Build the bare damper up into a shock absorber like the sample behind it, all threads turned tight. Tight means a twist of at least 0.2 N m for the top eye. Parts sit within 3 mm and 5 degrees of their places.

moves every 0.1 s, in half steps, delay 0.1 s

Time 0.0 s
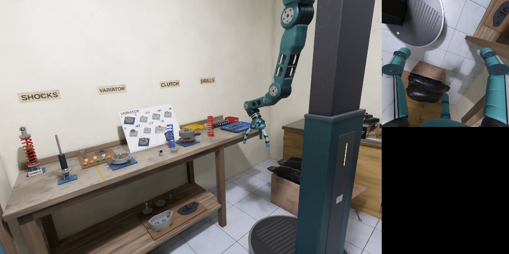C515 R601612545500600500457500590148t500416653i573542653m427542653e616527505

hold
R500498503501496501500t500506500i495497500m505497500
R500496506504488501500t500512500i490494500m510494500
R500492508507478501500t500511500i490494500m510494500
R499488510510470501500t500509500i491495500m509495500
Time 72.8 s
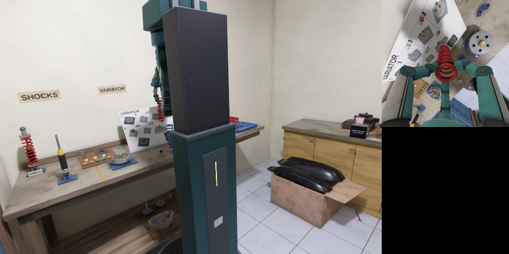C515 R441533570492596526566524429037t500476652i525515652m476514652e464542516

R400484442502474503500i484492493m516493493
R401484441502472503500i484492493m516493493
R403484440502472503500i484492493m516493493
R403484437501474504500i484492493m517493493
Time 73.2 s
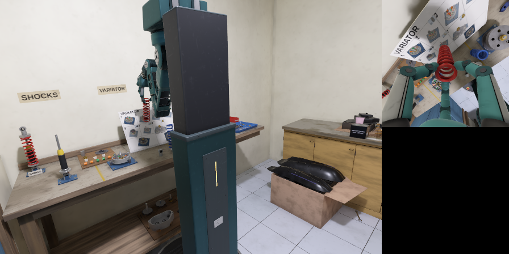C515 R420530558486596526578526443037t500476652i525514652m476514652e452541512

R405482436501474504500i484492493m517493493
R407480435501474502500i484492493m517493493
R408480434500474500500i484493493m517493493
R410480430498474501500i484493493m517493493
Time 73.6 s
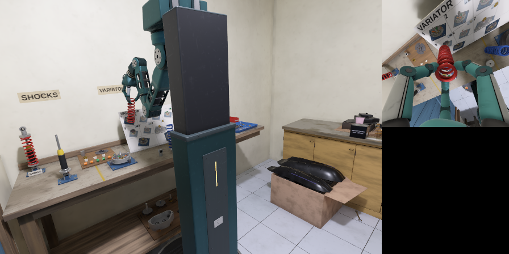C515 R400527545480595523587528459037t500476652i525514652m476514652e440539507

R412478428498474501500i484493493m517493493
R414476427498474501500i484493493m517493493
R417474425497476500500i483493493m517493493
R417474422497476500500i483493493m517493493
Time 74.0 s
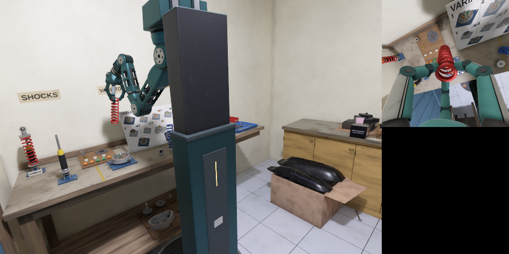C515 R381523530477596518593527475037t500476652i525514651m476514652e428535501

R419474421499476498500i483493493m517493493
R422472418498476497500i483493493m517493493
R424470417496478495500i483493493m517494493
R427470415496478495500i483493493m517494493
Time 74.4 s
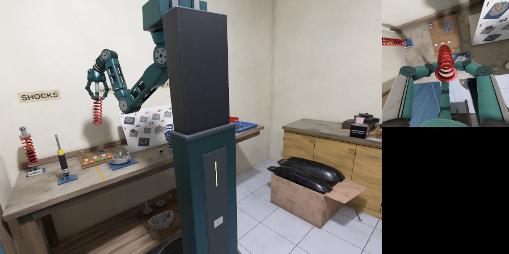C515 R364518514477596512597524491037t500476652i525514651m476514652e416528493

R430470412496478495500i483493493m517494493
R433470410497478492500i483493493m517494493
R435470409496478491500i483493493m517494493
R437472405496476488500i483493493m517494493
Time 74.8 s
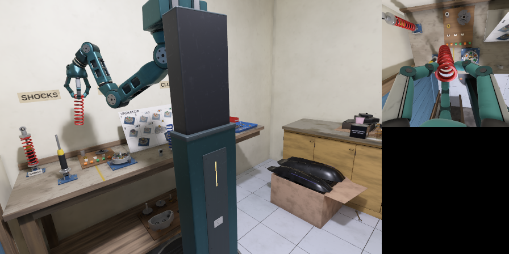C515 R347512493482598506598518508037t500476652i525514651m476514652e403516481

R440474403498476487500i483493493m517494493
R447486405498478484500t500510496i483494493m517494493
R454502412497480482500i483494493m517494493
R467516435498484484500i483494493m517494493
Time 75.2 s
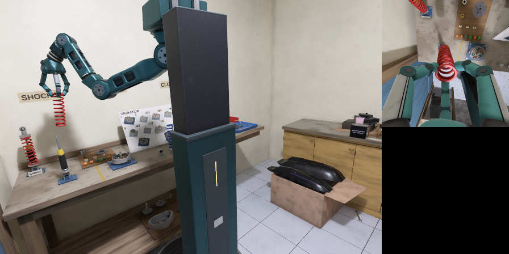C515 R335509473493600502597507523037t500476652i525514651m476514652e396503470

R481526464499490488500i483494493m517494493
R493522490i483494493m517494493
R500510500i483494493m517494493
Ri483494493m517494493
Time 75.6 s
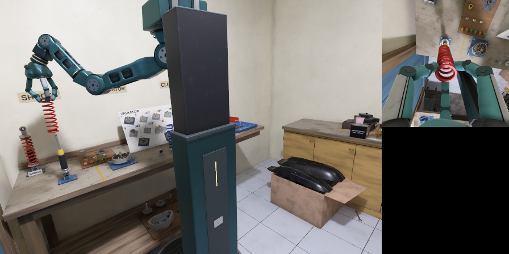C515 R332513466501600501596499529037t500476652i525514651m476514652e395502467

Ri483494493m517494493
R502498499500500500500i483494493m517494493
Ri483494493m518494493
R498498501499500498500i483494493m518494493
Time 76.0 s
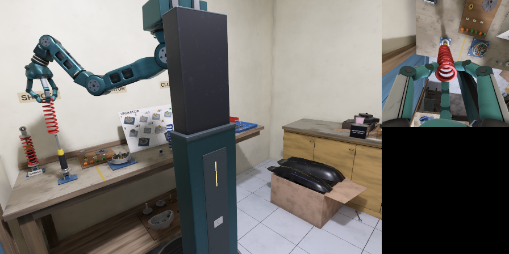C515 R332513466500600500596500529037t500476652i525514651m476514652e395502467

R495496504500500493500i483494493m518494493
R494496505500500487500i482494493m518494493
R496504501i482494493m518494493
R499520498i482494493m518494493
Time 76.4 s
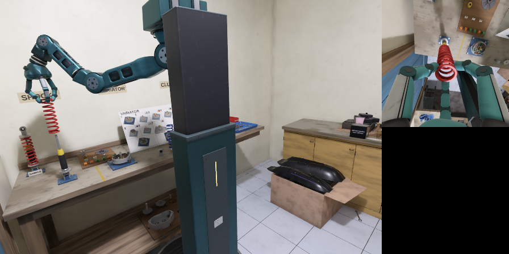C515 R331513467505600500595495529037t500476652i525514651m476514652e394499467

R502544499i482494493m518494493
R501564502i482494493m518494493
R501582502i482494493m518494492
R501590502i482494493m518494492
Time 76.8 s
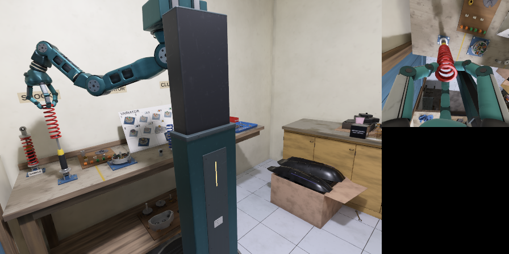C515 R331522467506600500595494529037t500476652i525514651m476514652e396504467

R502596499i482494493m518494492
R502598499i482494493m518495493
R502594499i482494493m518495493
R503586500i482494493m518495493
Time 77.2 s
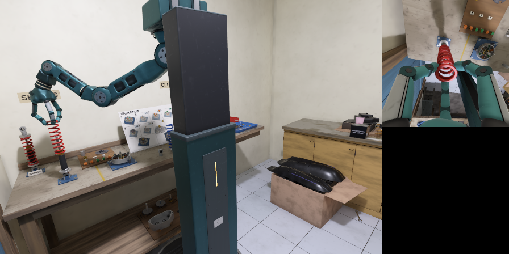C515 R331542467506600500595494529037t500476652i525514651m476514652e401517466

R501572502i482494493m518495493
R501556502t500509497i482494493m518495493
R500536500i482494493m518495493
R500524500i482494493m518495493
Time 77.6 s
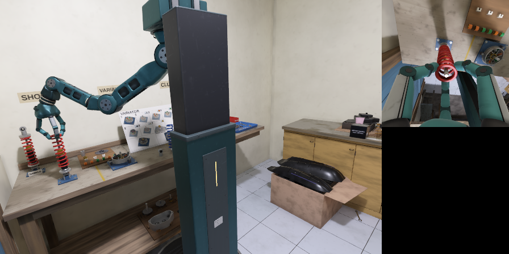C515 R331558467506600500595494529037t500476652i525514651m476514652e405524466

R500516500i482494493m518495493
R502510499i482494493m518495493
R502504499i482494493m518495493
Ri482494493m518495493
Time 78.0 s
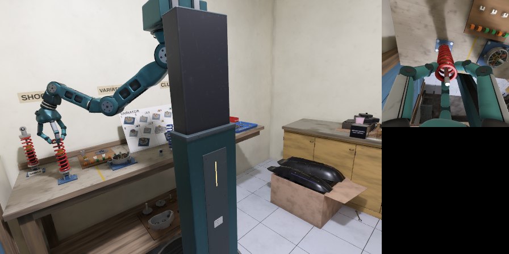C515 R331562467506600500595494529037t500475652i525514651m476514652e406526466

Ri482494493m518495493
Ri482494493m518495493
Ri482494493m518495493
Ri482494493m518495493
R501496502i482495493m518495493
Ri482495493m518495493
Ri482495493m518495493
Ri481495493m518495493
Ri481495493m518495493
Ri483494493m517494493
Rt500504498i491497497m508498497
Rt500499500i500500501m500500501
R502496499i501500500m499500500
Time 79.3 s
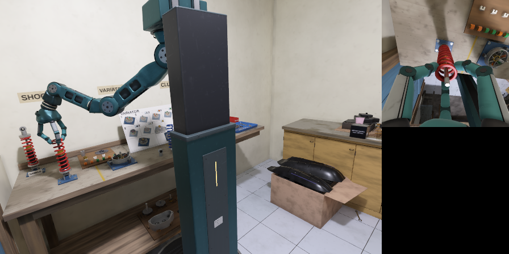C515 R331563467506600500595494529038t500475652i525515652m476514652e406526466

R502494499t500499500i501501500m499501500
R500494500t500498500i501501499m499501499
R500494500t500497499i502501499m498501499
R501482502t500488500i508505500m492504500
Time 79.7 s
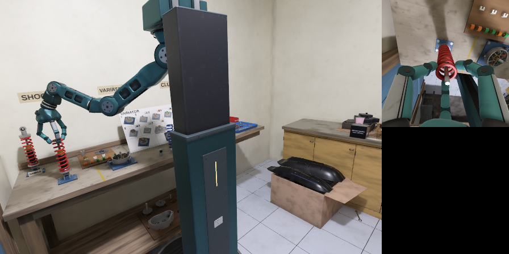C515 R331562467506600500595494529044t500472653i528516652m473516652e406526466

R501466502t500487500i510506501m488507500
R502450503i507504501m491505500
R505446504504498502500i502501500m497502500
R512452523510496507500
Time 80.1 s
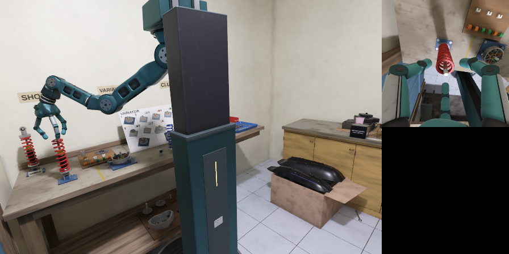C515 R331554467506600501595494529067t500459652i536521653m463521652e405524466

R520466550515492516500
R526490578515490524500
R526514593513490528500
R523532598513490530500
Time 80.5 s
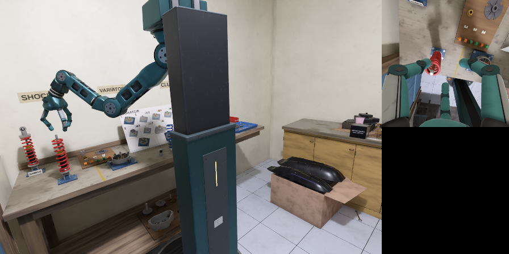C515 R335549479492599511594504535066t500459652i536521652m464521652e408528469

R517544597513490530500
R515550594511490529500
R512552590511490529500
R510554590514490529500
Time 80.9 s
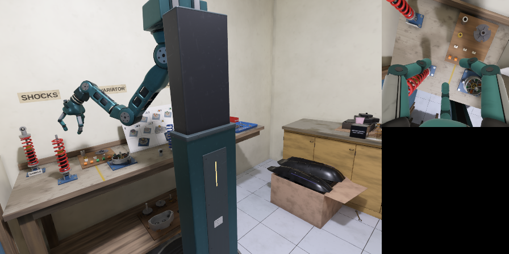C515 R338559501467593518587522544066t500459652i536521652m464521652e425544479

R508556588516490528500
R508554584515492526500
R506550575513492525500
R504540559513494520500
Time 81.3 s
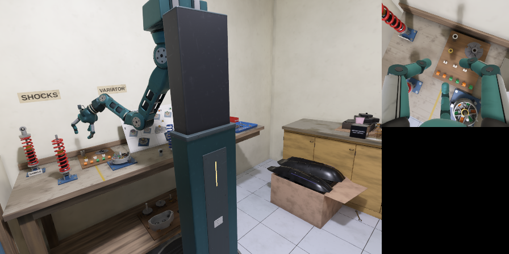C515 R339570519449583524579533552066t500459652i536521652m464521652e436550483

R503528540511496514500
R501514522517482502500
R502506509532460489500
R500500503546436478500
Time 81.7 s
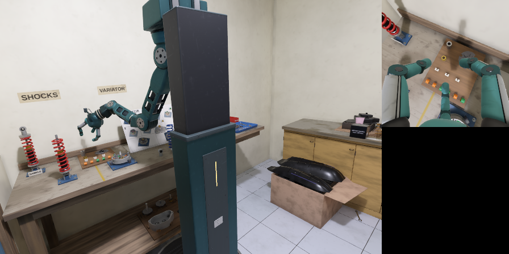C515 R339573524443578527572531562066t500459652i536521652m464521652e438551484

R500500500559422471500
R500498500565414469500
R499500498565410469500
R500498500563410468500
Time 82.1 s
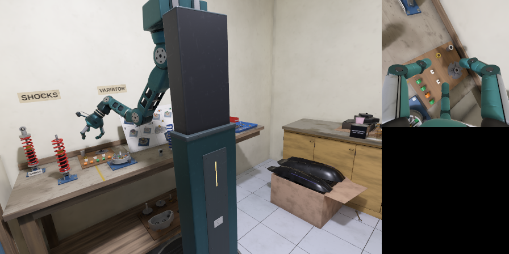C515 R339574525443577528528486595066t500459652i536521652m464521652e432545490

R500498500563412468500
R499498498565412469500
R499500498565412469500
R499500498566412468500
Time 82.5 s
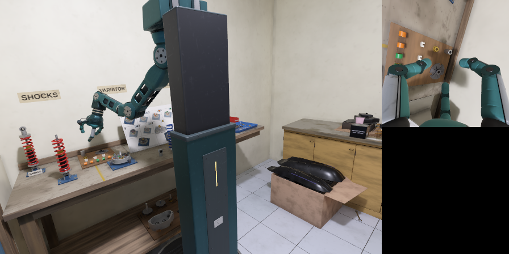C515 R339574525442577527456443569066t500459652i536521652m464521652e421535490

R499498498566412468500
R500498500566412468500
R500500500565412469500
R500500500566412468500
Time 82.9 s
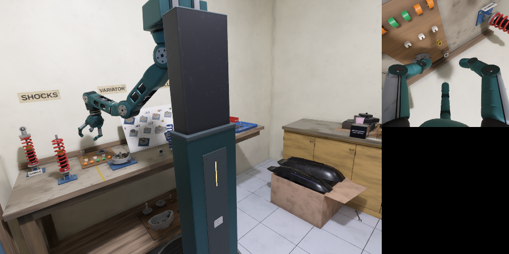C515 R339573525442577526421439508066t500459652i536521652m464521652e417534486

R502500499566412468500
R502500499566412468500
R500500500566412471500
R500500500561420472500
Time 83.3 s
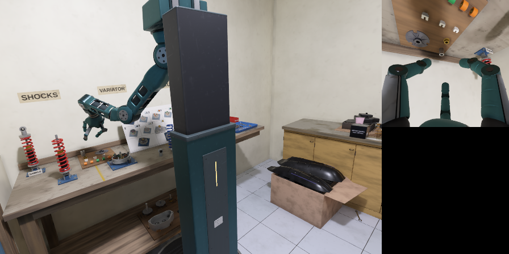C515 R339573524443578526430470435066t500459652i536521652m464521652e419539479

R502500499554430475500
R516500501535454484500
R538500504514482492500
R566500508498502497500
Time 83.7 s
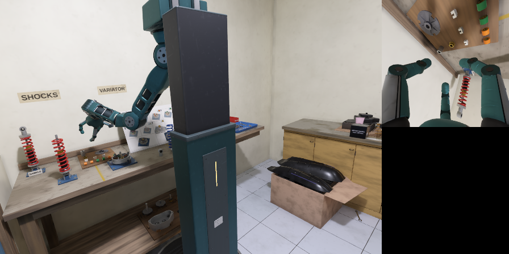C515 R341573525444578526462504407066t500459652i536521652m464521652e427546475

R591498512490510497500
R607500513488514497500
R611500512489514496500
R610502510489512496500
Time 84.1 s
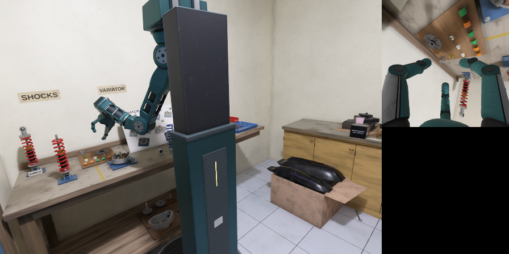C515 R360573527447581525456500410066t500459652i536521652m464521652e437553475

R610500510490512493500
R610500510490514493500
R611500512490514493500
R611500512491514492500
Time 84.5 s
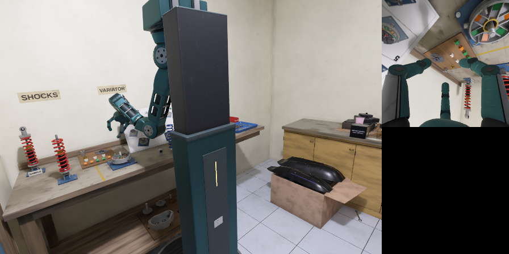C515 R383573529453585524448495415066t500459652i536521652m464521652e449558474

R610498510491512492500
R610498508493512490500
R610498508492514489500
R608498507492514489500
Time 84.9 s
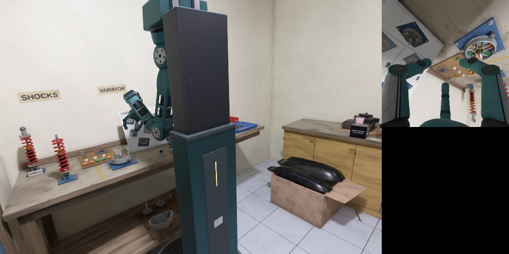C515 R409573531461589523439494421066t500459652i536521652m464521652e461562472

R608500507490514487500
R610504508491514484500
R609506509491514484500
R607516510490516483500
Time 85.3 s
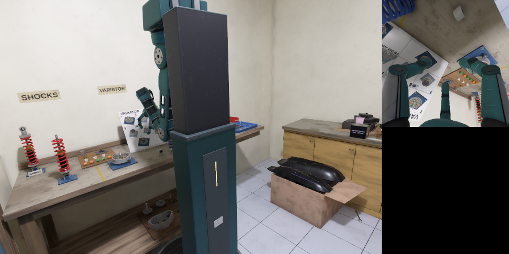C515 R429573532470593520432494427066t500459652i536521652m464521652e466563471

R603528511487518480500
R595544514486518478500
R586560518484518479500
R573568521484518482500
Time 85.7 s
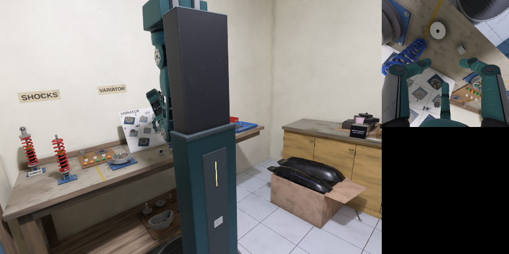C515 R451580535485598514423497436066t500459652i536521652m464521652e471564470

R557572520486518485500
R539562516490516490500
R524546512494510492500
R512524509496506495500
